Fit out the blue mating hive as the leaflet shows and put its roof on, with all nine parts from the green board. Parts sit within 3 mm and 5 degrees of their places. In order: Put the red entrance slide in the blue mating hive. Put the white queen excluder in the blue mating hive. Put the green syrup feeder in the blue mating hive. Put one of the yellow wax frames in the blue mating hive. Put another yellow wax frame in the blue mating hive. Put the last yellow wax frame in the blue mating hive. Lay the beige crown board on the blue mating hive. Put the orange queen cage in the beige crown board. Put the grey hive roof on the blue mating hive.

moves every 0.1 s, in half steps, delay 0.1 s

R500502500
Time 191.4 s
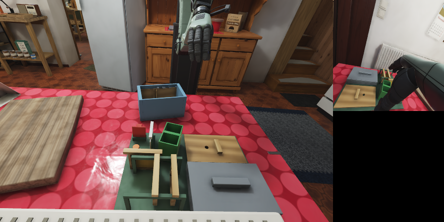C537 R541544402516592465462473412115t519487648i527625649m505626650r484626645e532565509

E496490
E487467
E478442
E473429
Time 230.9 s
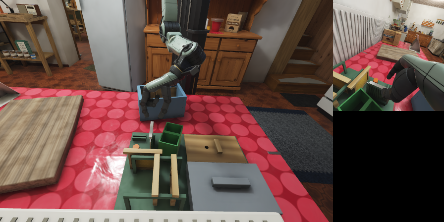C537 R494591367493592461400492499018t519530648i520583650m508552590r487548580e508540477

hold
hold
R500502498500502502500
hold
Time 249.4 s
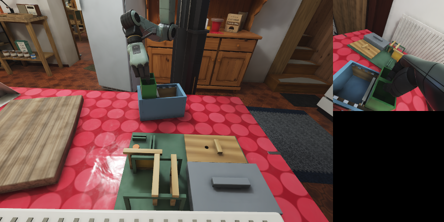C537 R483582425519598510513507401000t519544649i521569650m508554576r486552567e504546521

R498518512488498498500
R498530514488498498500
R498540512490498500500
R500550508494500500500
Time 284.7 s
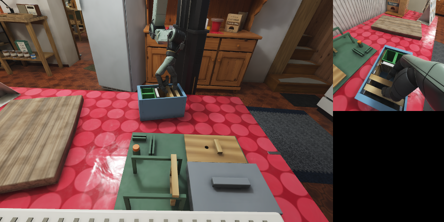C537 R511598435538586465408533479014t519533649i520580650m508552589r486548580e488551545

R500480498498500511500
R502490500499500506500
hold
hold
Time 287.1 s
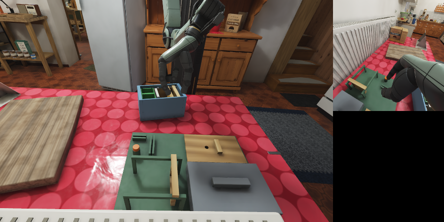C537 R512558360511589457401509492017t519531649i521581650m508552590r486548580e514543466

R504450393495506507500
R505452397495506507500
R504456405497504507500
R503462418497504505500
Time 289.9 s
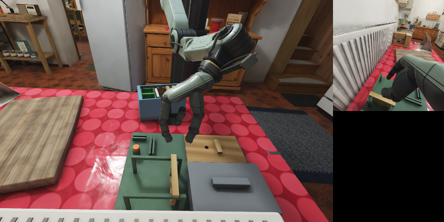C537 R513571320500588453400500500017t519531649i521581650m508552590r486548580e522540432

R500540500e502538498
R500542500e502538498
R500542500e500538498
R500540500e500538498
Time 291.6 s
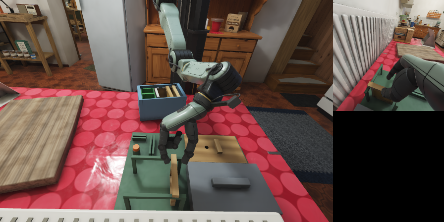C537 R513592320500588453400500500017t519531649i521581650m508552590r486548580e522562432

R499534494
R499534494
R499532494
R499526496
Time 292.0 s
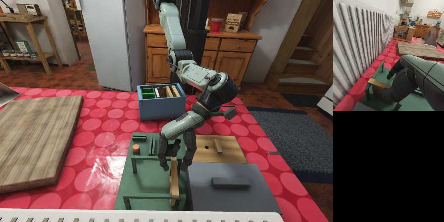C537 R513600318500588453400500500017t519531649i521581650m508552590r486548580e522562432

R500516498
hold
R500502500500500502500
hold
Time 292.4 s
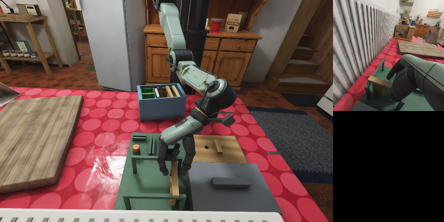C537 R513603318500588453400500500017t519531649i521581650m508552590r486548580e521561432

hold
Rt500502500i500498500
Rt500505500i500495500
Rt500505500i500495500
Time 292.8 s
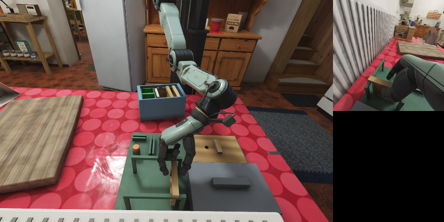C537 R513603318499588453400499500015t519532649i521580650m508552590r486548580e522561431

Rt500505500i500494500
Rt500504500i500495500
Rt500504500i501494500
Rt500504500i501494500
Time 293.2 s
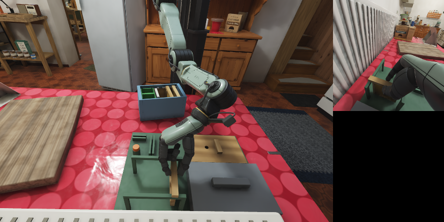C537 R513603318499588453400499500006t519538649i521573650m508552590r486548580e522561431

Rt500503499i500496499
Rt501510497i502490496m500500497r500501497
Rt502517494i503483493m500499496r500500496
Rt502519493i503482493
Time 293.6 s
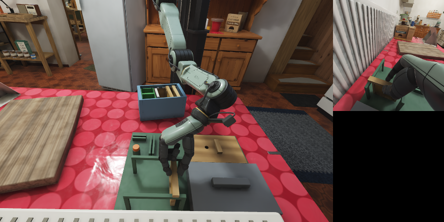C537 R513603318499588453400499500004t519539649i522571650m508552588r486549578e522561431

Rt502519494m500500496r500500497
Rm500500496r500500497
Rm500500496r500501497
Rm500500496r500501497
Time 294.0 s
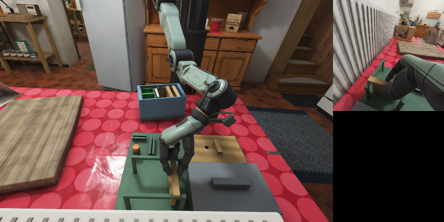C537 R513603318499588453400499500002t519540648i521571650m508552583r486548574e522561431

Rm500500496r500501497
R500496500
R500488500m500501497r500501497e500486500
R500478500e500472500
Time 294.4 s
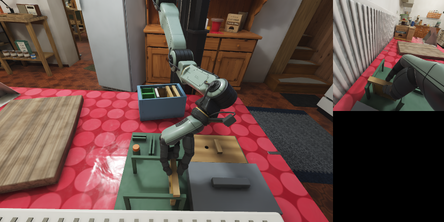C537 R513602318499588453400499500002t519540648i521571650m508552579r486550570e522561431

R500470500e500464500
R500462500m500501499r500502499e500462500
R500454500e500460498
R500454500e500458498
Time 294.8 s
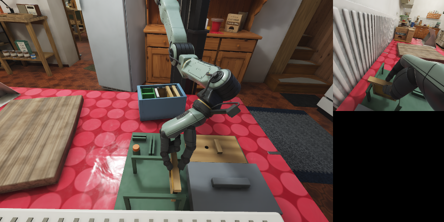C537 R513594318499588453400499500003t519540648i521571650m508554576r486552568e522554431

R500460500e500458500
R500464500e500458500
R500464500e500460500
R500464500e500462500
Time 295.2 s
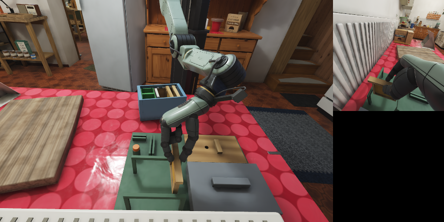C537 R513585318499588453400499500003t519540648i521571650m508554576r486552568e522545431

R500466500e500462500
R500462500e500460500
R500462500e500460500
R500464500e500460500
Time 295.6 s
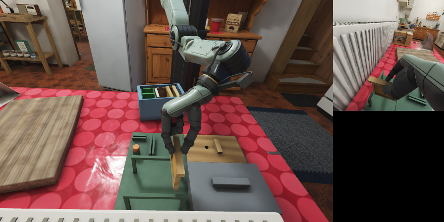C537 R513576317499588453400499500003t519540648i521571650m508554576r486552568e522537431

R500466502e500462500
R500466500t504519494e500462500
R500466500e500462500
R498462500e500460500
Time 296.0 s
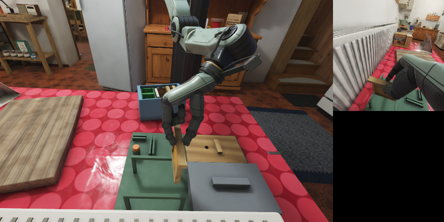C537 R513568318499588453400499500003t520540648i521571650m508554576r486552568e522529431

R498460500e500458500
R500460500e500458500
R500464500e500460500
R500464500e500460500
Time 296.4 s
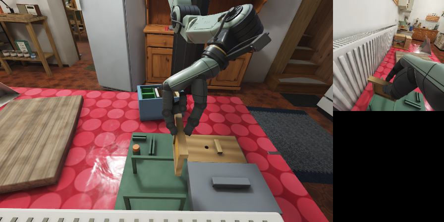C537 R513559318499588453400499500004t520540648i521571650m508554576r486552568e522520431

R500464500e500460500
R500464500e500460500
R500462500e500460500
R500462500e500460500
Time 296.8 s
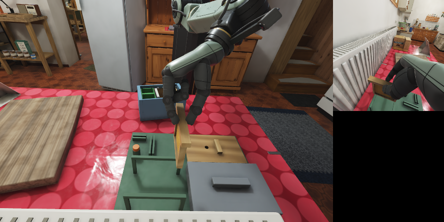C537 R513551318499588453400499500004t520540648i521571650m508554576r486552568e522511431

R500466500e500460500
R500474500e500462500
R500484500e500470500
R500492500e500484500
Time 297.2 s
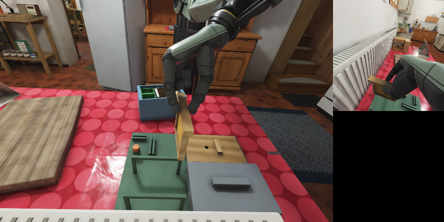C537 R513544317499588453400499500004t520540648i521571650m508554576r486552568e522503431

hold
hold
hold
R499506523
R496510548500498498500
